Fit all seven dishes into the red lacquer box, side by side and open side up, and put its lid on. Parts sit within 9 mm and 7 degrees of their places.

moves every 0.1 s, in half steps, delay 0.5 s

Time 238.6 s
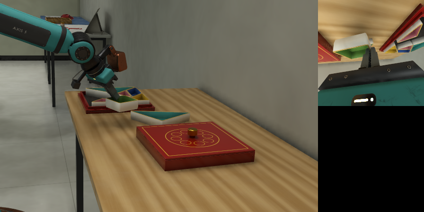C515 R464592604545578543430501572003

R465502638500474500500
R472506614501478502500
R481514577
R487518546503492501500
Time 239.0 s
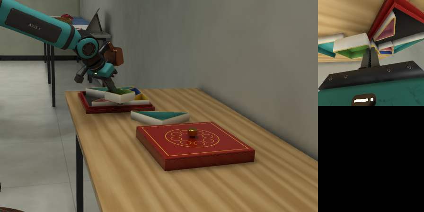C515 R458592631537578550420501559003

R494518519
R497512506
hold
hold
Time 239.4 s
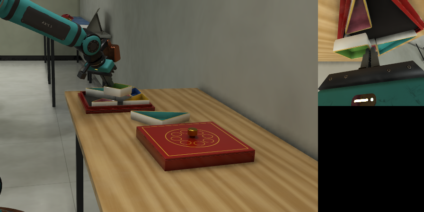C515 R453593653530578554412501548003

hold
hold
R499500498
R499502498
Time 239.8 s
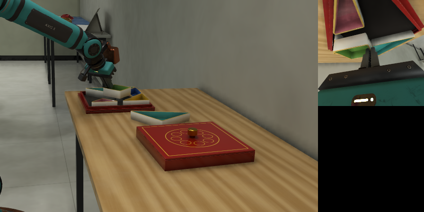C515 R452596657529578556411500546003

R499506498499498498500
R499508498
R499510498
R497510499500500500500
R497510499
R497512499
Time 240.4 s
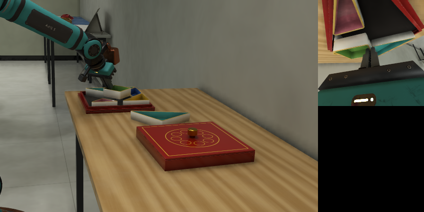C515 R452596657529578556411500546003

R499512498
R499512498
R499510498
R499510498
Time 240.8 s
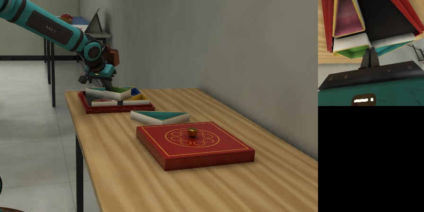C515 R452598657529578556411501545003

R499510498
R499510498
R502510499
R502510499
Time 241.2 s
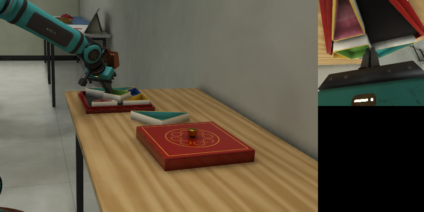C515 R452601657528578556411500545003

R502510499
R500512500
hold
R499506498
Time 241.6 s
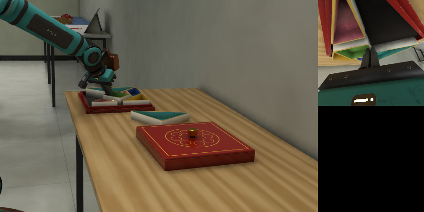C515 R452603657528578556411500545003

R499500498
hold
hold
R499500498500500500511
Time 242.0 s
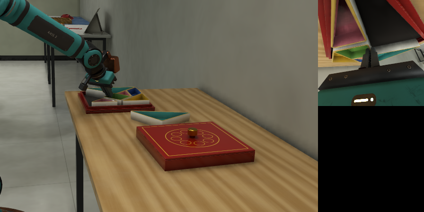C515 R452605657528578556411500545003

hold
hold
hold
hold
